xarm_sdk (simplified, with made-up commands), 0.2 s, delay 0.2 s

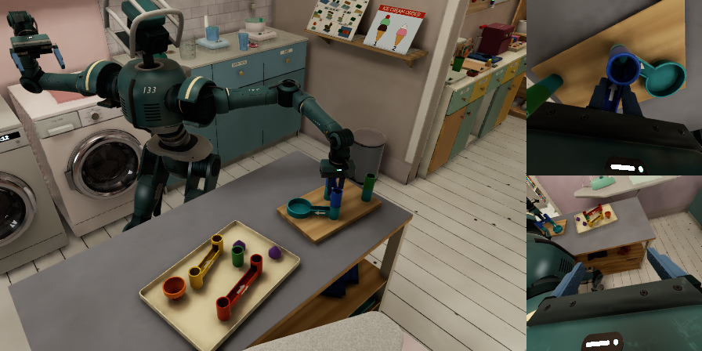R 266 -245 473, 41 73 -55, 89 -46 5, 110. L 43 731 103, 0 0 -100, 40 -92 0, 26. Base. Camera 1092 899 889, -76 -32 -57, -39 92 1
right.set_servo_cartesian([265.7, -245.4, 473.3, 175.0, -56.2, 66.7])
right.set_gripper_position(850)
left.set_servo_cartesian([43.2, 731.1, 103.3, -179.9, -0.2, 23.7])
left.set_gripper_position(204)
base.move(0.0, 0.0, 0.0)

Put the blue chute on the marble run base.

right.set_servo_cartesian([265.7, -245.7, 473.5, 175.0, -56.2, 66.7])
left.set_servo_cartesian([43.5, 732.1, 85.3, -180.0, -0.1, 23.9])
left.set_gripper_position(4)
base.move(0.0, -0.1, 0.0)
